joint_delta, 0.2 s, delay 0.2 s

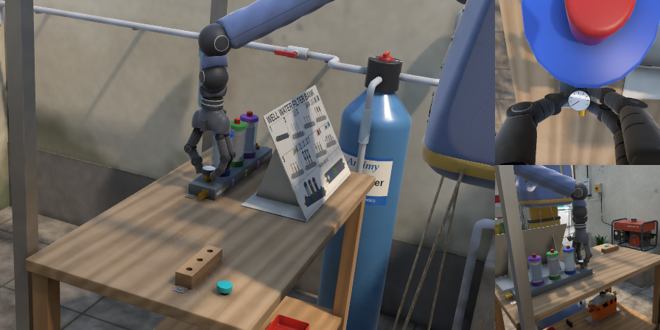R joints 85 37 -113 87 -64 -4 -39, 801 -275 75, 0 -1 -100, -100 2 0, 30, tips 0 -26 176, 15 26 178, -15 26 178. Torso joints 881. Base. Camera -21 1427 798, 36 -87 -35, -91 -41 8

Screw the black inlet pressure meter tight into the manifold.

R460512570493458473932486i500500500m500500500 B500500500
